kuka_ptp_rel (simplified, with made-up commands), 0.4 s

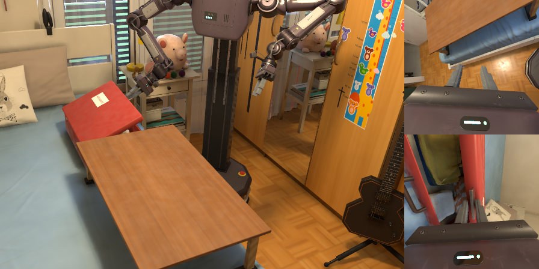R joints -11 58 -78 101 84 -48 -27, 256 -412 811, 59 -57 -57, 41 -39 82, 15. L joints 33 105 -73 143 -11 -29 36, 377 274 1018, 62 -17 -76, -75 -41 -52, 39. Torso joints 836. Base. Camera 2084 522 1751, -84 -24 -49, -31 95 6

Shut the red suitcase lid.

R: PTP_REL {A1 -6.50, A2 -11.87, A3 9.11, A4 -13.08, A5 -0.81, A6 9.77, A7 -1.05}
R: GRIP(15.3)
L: PTP_REL {A1 0.24, A2 0.15, A3 0.36, A4 0.13, A5 -0.63, A6 0.12, A7 0.53}
SET_torso({t1 -1.9})
